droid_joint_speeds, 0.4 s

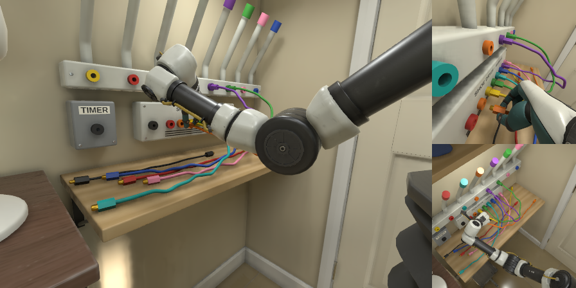R joints 49 11 72 -40 -96 105, 604 -465 906, 43 -26 -86, -39 -92 8, 5, tips 14 32 125, 16 59 125, 7 45 62, -10 43 55, -22 42 51. Torso joints 255. Base. Camera 258 113 979, 40 -90 -20, -91 -41 3

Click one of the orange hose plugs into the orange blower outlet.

[0.07, 0.00, -0.13, -0.02, 0.01, 0.07, 1.00, 0.000, 0.000, 0.000, 0.000, 0.000, 0.000, 0.000, 0.000, 0.000, 0.000, 0.000, 0.000, 0.000, 0.000, 0.000, 0.000, 0.000, 0.000, 0.000]
